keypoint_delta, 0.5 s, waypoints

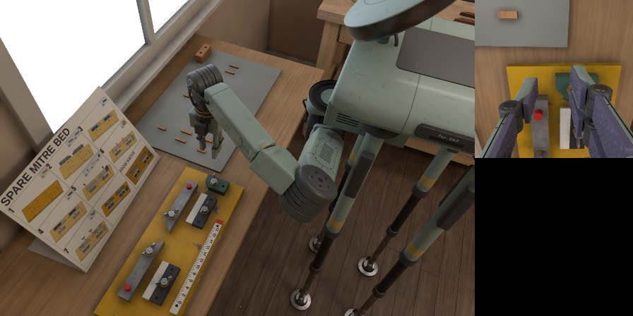R -74 865 713, 0 100 -1, 91 0 -41, 32. Base. Camera 1007, 1 79 61, 100 -1 0

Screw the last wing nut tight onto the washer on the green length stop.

R481483614501500500501500500
